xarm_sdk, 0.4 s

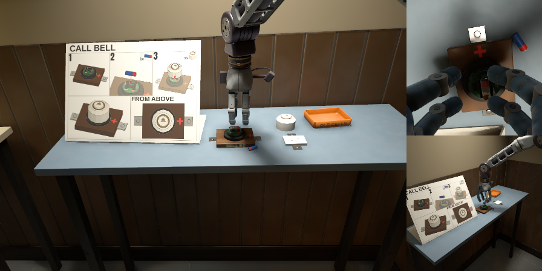R 894 265 69, 0 -1 -100, -99 14 -1, 26, tips 18 -21 146, 18 22 146, -18 22 146, -18 -21 146. Camera 121 321 456, 86 6 -50, 4 -100 -5
arm.set_servo_cartesian([894.0, 265.5, 69.0, -179.7, -0.5, -97.9])
arm.set_gripper_position(177)
arm.move_thumb(18.4, -20.7, 146.2)
arm.move_index(18.4, 21.6, 146.2)
arm.move_middle(-18.4, 22.0, 146.1)
arm.move_ring(-18.4, -21.3, 146.2)

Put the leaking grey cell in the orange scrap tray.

arm.set_servo_cartesian([880.3, 297.9, 68.4, -179.9, -0.3, -88.9])
arm.set_gripper_position(68)
arm.move_thumb(18.4, -15.9, 145.4)
arm.move_index(18.4, 12.9, 144.6)
arm.move_middle(-18.4, 15.1, 144.5)
arm.move_ring(-18.4, -12.7, 144.6)
